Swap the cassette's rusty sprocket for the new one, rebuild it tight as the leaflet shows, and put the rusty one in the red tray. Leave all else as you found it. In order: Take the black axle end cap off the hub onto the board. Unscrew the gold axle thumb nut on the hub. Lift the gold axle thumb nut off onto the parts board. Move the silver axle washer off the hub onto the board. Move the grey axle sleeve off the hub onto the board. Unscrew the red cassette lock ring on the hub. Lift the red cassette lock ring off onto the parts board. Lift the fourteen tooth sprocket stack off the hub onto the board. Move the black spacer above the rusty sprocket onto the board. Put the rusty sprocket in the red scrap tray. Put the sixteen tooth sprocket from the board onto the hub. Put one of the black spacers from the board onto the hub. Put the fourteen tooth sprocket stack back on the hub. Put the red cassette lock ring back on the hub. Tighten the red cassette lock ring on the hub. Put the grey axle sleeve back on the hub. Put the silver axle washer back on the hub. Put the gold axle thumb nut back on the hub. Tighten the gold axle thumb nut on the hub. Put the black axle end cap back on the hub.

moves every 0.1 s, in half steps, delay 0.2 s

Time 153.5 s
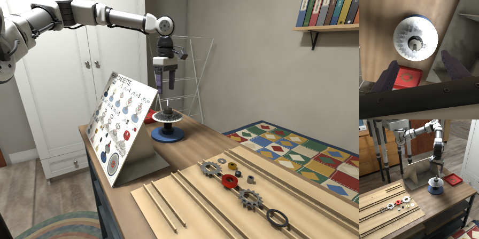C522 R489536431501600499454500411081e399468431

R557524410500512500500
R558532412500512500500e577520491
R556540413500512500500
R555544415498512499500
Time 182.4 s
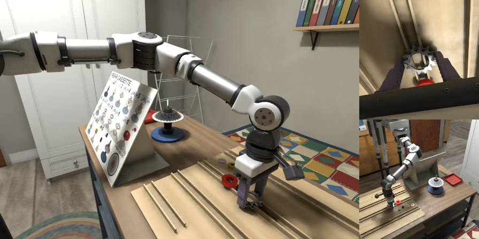C522 R548582341501600499417500444060e476498390

R499420502500496500500
R497408505500492500500
R489402519500490500500e481454522
R480408535501490503500
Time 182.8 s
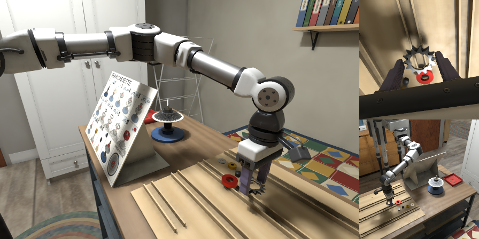C522 R548570341501600499418500443060e475492391

R468424556499488502500
R457440568500488500500
R450458580500490500500
R447472586499490502500
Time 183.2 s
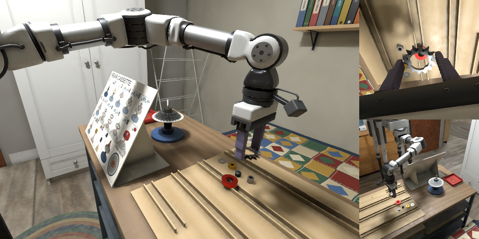C522 R543551350501600499423500436060e469482398

R446482588499490502500
R446484588499490502500
R446484588499488502500
R445484589500488500500
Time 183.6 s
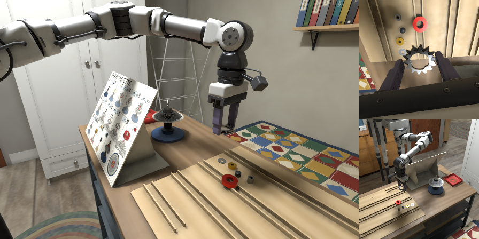C522 R531546368501600499428500430060e455476412

R445486589502490501500
R444486587501490503500
R444486587499490502500
R445484589500488500500e422496530
